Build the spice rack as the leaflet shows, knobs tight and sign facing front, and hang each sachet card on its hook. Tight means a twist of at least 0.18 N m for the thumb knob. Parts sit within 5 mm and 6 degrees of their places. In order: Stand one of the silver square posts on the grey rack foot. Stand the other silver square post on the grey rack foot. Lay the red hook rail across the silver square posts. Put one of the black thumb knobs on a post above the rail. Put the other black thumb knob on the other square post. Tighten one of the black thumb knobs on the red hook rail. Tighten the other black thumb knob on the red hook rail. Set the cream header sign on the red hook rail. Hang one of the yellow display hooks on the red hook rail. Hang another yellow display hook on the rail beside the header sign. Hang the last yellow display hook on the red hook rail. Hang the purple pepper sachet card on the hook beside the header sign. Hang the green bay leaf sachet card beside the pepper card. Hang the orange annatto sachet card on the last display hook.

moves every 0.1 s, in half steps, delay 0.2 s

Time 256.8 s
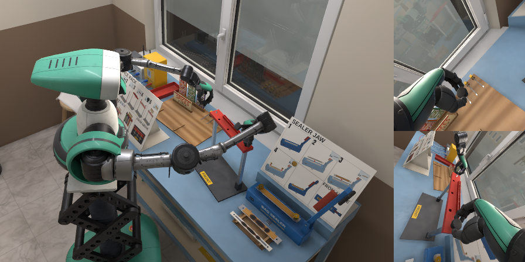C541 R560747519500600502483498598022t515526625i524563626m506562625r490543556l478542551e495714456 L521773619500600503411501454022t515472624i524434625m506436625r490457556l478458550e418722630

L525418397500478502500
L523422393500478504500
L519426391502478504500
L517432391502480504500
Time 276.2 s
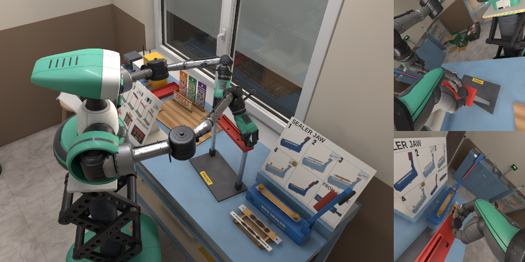C541 R560748519501600500563500422022t514528624i524566625m506564625r490541557l478541552e492707470 L531748573500600499517500599021t514473624i524435626m506438624r490459557l478459552e460719607

R500498498500496500500t501505499i500498500m500498499 L498498500502496500500t501492498i499506498m500502499r500501500
R500498498500490500500t499500500i501500500m500501500r500499501l500499501 L498498500502490500500t500501500i501500500m500499500
R500498498500462500500t499499500i500501500 L500498500500462500500i500499500
R500498500500422500500t499499500i500502500m500502500 L500498500500422500500t500502500i500499500m500499500
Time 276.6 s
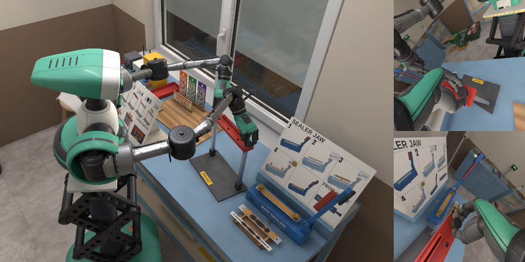C541 R560748519501600500565500424023t515527624i524566625m506564625r490542556l478542551e492707468 L531748573500600500515500599022t514473624i524435626m506438625r490458556l478458551e459719608

R500498500500392500500t499499500i500503500m500502500e516502379 L498498500500392500500t501502500i499498500m500498500
R498498498500382500500t500498500i500503500m500503500 L496498498500380500500t501503500i500497500m500497500
R498498498502380500500t500498500i500501500m500503500 L498500498500380500500t501504500i500495499m500494500r500501504l500501501e424486550
R498500498502382500500m500504500r500500501l501500501 L500500498500384500500t500502500i500497499l501502505
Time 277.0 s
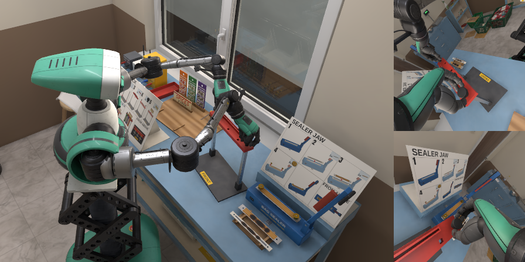C541 R560747519500600499595500470028t514525624i524569625m506566625r490541557l478541552e495708448 L531748573500600501460499592026t514476624i524433626m506436625r490459556l478458551e445721619

R500500500502386500500r500500502 L500500498498386500500m500496500r500501507l500501504
R500502500502390500500r500499504l501498503e494522458 L500502498500388498500t500499500i499500500l500501503
R502500500502390500500i500501500r500499504l501497503 L502500500500390498500l500500502
R502500500502390500500r500499504l501498503 L502500500500392500500r500500502
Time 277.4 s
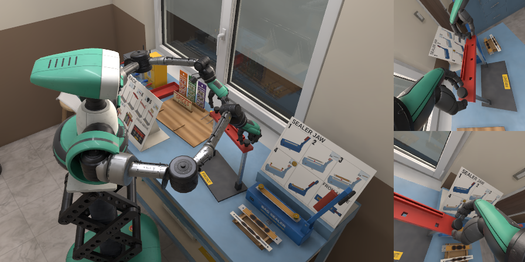C541 R559747519500600499588500548032t514523624i524569625m506570625r490541559l479541553e494712434 L531748573499600500406499534033t515478624i524429625m506430625r490460562l478460555e438718624

R502500500502392500500t501500500r500500504l500500502 L500500498500394500500r500500502l500500502
R500500502502402500500l500500502 L500500498502402500500
R500500502502410500500l500500502 L500500498502410502500l500500502e562492457
R498500502500426500500r500500502 L500500500502426502500r500499501
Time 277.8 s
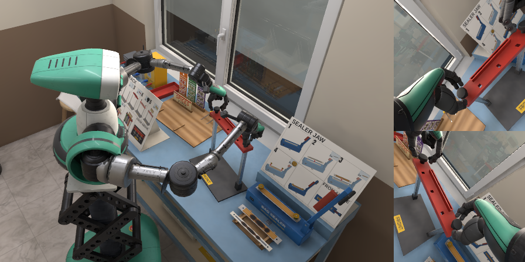C541 R560747519501600500531500595032t515523624i524570625m506570625r491540564l479539556e495716441 L531748573501600499408500461033t515477624i524429625m506430625r490460565l478460557e446718619

R496500502500458500500l500500501 L498498500504456502500
R496500500500486500500l500500501 Ll501500501
hold
R500498498500500500500l500501501 L500498498
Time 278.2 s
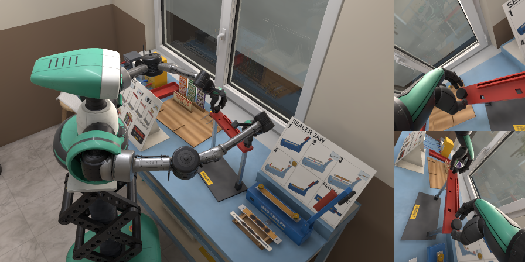C541 R559748519500600500490500599033t515523624i524570625m506570625r491540566l479538558e495713452 L531748573500600500432500427033t515477624i524429625m506430625r490460566l478460559e454717613

hold
Ll500501500
R500498502500502500500t500505500i500496500m500496500 L500500500500502500500t500496500i500504500m500503500
R500498500500508500500m500495500 L500500500500508500500m500504500
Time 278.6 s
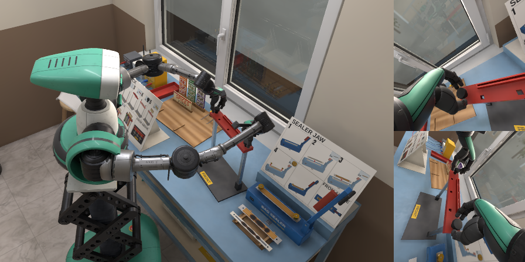C541 R559748519500600500490500599033t515523624i524570625m506570625r491540566l479539559e495713452 L531748573500600501432501427033t515477624i524429625m506430625r490460566l479460559e454717613

R500498500500512500500t500505500i500496500m500495500 L498500500500512500500t500496500i500505500
R500500498500514500500t500505500i500496500m500495500 L498498500500514500500t500496500i500505500m500504500
R500500498500530500500t500500499i500501500m500495500 L500498500498530500500t500501500m500499500
R500500498498564500500t501506499i499498500m500498499r500500499e496510424 L500500500498564500500i500505500
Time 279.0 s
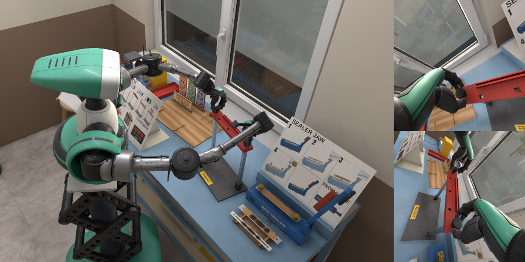C541 R559747519500600500495500600025t515527625i524567625m506566625r491540566l479539559e495714450 L531748573500600501428500431026t515474624i524434625m506433625r490460566l479461559e452717614

R500500500500594500500t502513497i499496499m500496498r500500497l500500498 L500500500500594498500t500494499i500502500m500502500
R498498500500606498500t502518495i499492498m500495497l501500497 L498500502500606498500t501487497i499504498m500506498r500500497l500499498
R496498502502608500500i499490497m500494497r500500497 L498496502498608498500t501481495i499506497m500509497l501500497e443498533
R498498502502608500500r500500497l501501497 L498498502498610498500i499507497
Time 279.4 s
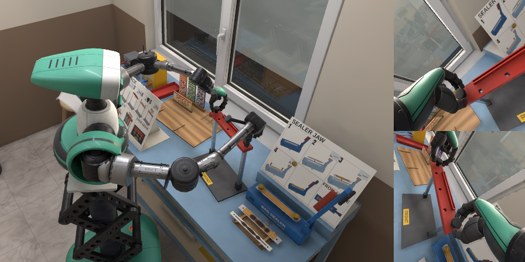C541 R560748519500600500542500591022t514529624i524568626m506564625r491540565l479539558e494715435 L531748572500600501404500472024t516474624i524437626m506433625r490460566l479461559e443718621

R500498502502610500500t504516496i498488497m500493498e503466516 L500496502498612498500m500509497r500500497l501499498
R500496502500614500500i498489497r499500497l500500498 L502496502498614498500t499485496l501500498
R500496502500616500500r499500497l500500498 L502496500498616498500r500500497l500500498
R500498502500618500500 L500496500498618498500r500500497l500500498
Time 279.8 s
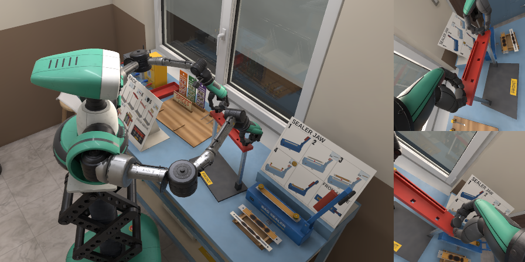C541 R559748519500600501593500537021t514529624i524567625m507564625r491540561l479540555e494709436 L531749573499600501411499546021t517471624i524438624m506434625r490460562l479460556e439718623

R502498502498618500500t504517495r500501497l500501498e499482610 L502496500496618498500
R500498500498614502500 L502496498496614500500r500499497l500499498
R500498500498610502500 L502496496498610500500
R500498500498580502500t505517495r500501499l500501498 L502494496500580500500
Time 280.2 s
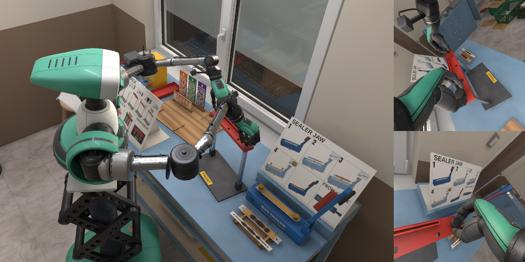C541 R559748519501600501591500458021t514529624i524567625m507563625r490540558l479541553e495706456 L531749573500600500472500596021t517472624i524438624m506434625r491460559l479460554e452721614

R498498500498538500500 L502494496500538500500t498484496i499506499r499499498l500499499
L500494498500510500500
Rr500501499
L500496498
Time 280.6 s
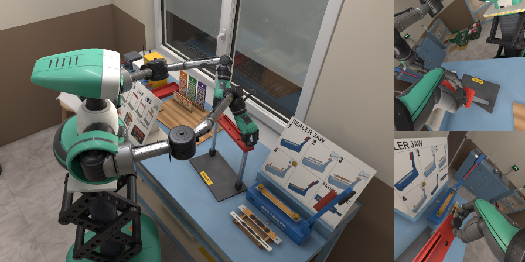C541 R560748519501600501563500423021t514529624i524567625m507563625r490541557l478542551e492707469 L531749573500600500517500599021t517472624i524438625m506434625r490458557l479459552e460719607

R500498500500498502500t503510498i499494499m500496499 L502496498500498500500t499491498i499503499m500505498r500499500
R498498500500492502500t500501500i500499500m500499500r500500501 L500496498500492500500t500499500i500501500m500501500r501500500e494494508
R498498500500468502500t500499500i500501500m500501500r500499501 L500496500500468500500t500501500i500499500m500499500r500501500e477500525
R500498502500428500500t500498500i500501500m500502500e518496415 L500498500500428500500t500501500i500498500m500498500r500501500
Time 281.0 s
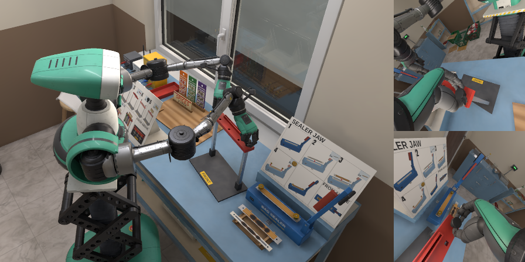C541 R560748519501600500565500424022t514528625i524567626m507564625r490542556l478542551e492707468 L531749573500600500515500599022t517472625i524438625m506433625r490458556l478459552e459719607

R500498502500396500500t500498500i500502500m500502500 L500498502500396500500t500501500i500497500m500498500
R498500500500384500500t500498500i500503500m500502500 L498500502500384500500t500502500i500497500m500497500
R496500500500382502500t500496499i500504499m500505499r500500502l500500502e499510390 L498500502500382500500t500504500i500494500m500496500r500501502l500501502e422488552
R498500498500382502500i500501500r500499504l500499503 L500502500500382500500t499503500i499494500m500497500r500501506l500501504
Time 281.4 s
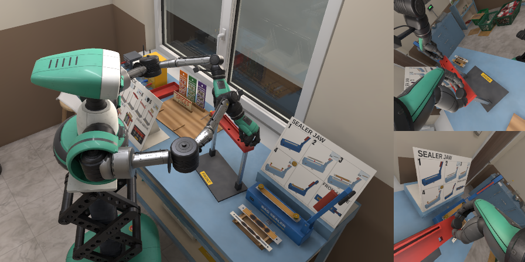C541 R560748519501600500597499476028t514526625i524570626m507566626r490541557l478542551e495707448 L531748573500600501454499589027t516474625i524434625m506431626r490459557l478459552e446720619

R500498498502386500500t501498500l501498506 L500502500500386500500m500500499l500501503
R500500498502388500500i499499500m500501500r500499506l500499503 L500502498500388500500i500499500m500501500l501502503
R502498498502390500500l501497504 L500502500500390500500m500501500r500500502l501502503
R502498498502392500500r500501503l501499503 L500500500500390500500r500500502
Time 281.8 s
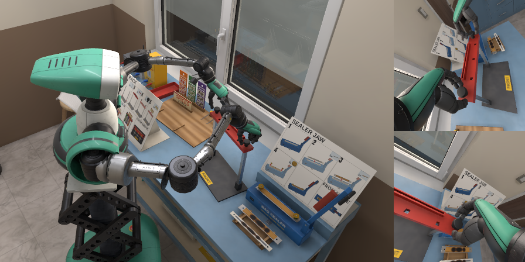C541 R559748519500600499585500553034t515522624i524571626m507571625r491540561l479540556e494711434 L531748573499600500404499529033t516477625i523428625m506429625r490460562l478460555e438717624

R502500500502392500500r500500502l501499503 L500500502502392500500r500500502
R500502502502398502500 L500500500502398500500r500500502l500500501e558492465
R500500502500406502500l500500501 L500500500502406500500r500500502l500500501
R498500502500420500500r499500501 L500500500502420502500
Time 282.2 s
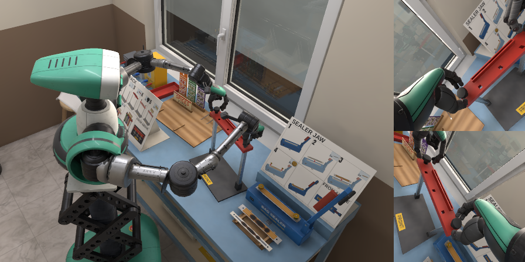C541 R559748519501600500527500596033t515523625i523570625m507571625r491540565l479539559e495716439 L531748573501600499410500457033t516477625i524429625m506429625r490460565l479462558e446717619

R498498502502452500500 L498500500502452502500l500499501
L498500500
R498498498500498500500 L498500500502496502500l500499501
hold
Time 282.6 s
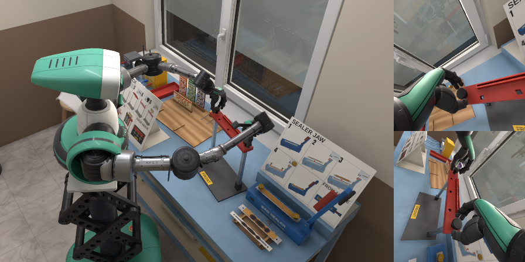C541 R559748519500600501490499599033t515523625i523570625m507571625r490540566l479539559e495713452 L531748573501600499432500427033t516477625i524429625m506429625r490460566l479461559e453716614

hold
hold
R500500500500506500500t500502500i500499500 L500500500500506500500t499497500i500502500m500501500
R500498500500512500500t500506500i500496500m500496500 L500500500500512500500t499493500i500505500m500505500
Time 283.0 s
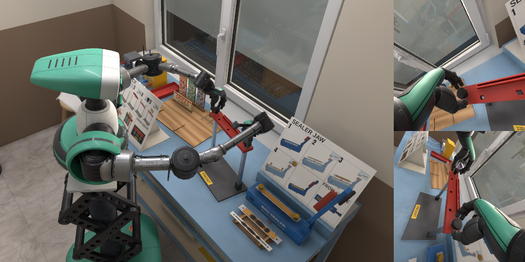C541 R559748519500600501490499599033t515523625i523570625m507571625r490540566l479539559e495713452 L531748573501600500432500427033t516477625i524429625m506429625r490460566l479461560e453716613

R498498498500514500500 L498500500500516500500i500505500m500505500
R500498500500520500500t500505500i500496500m500496500e499500468 L498498500500522500500t500493500i500505500m500505500
R502500500498552500500t500500499m500496500 L500500500500552500500t500498499i500501500m500501500
R502500500498588500500i500501500m500499501 L500500500500586500500t500491498i499504499m500503499r500500499l500500499e442498541
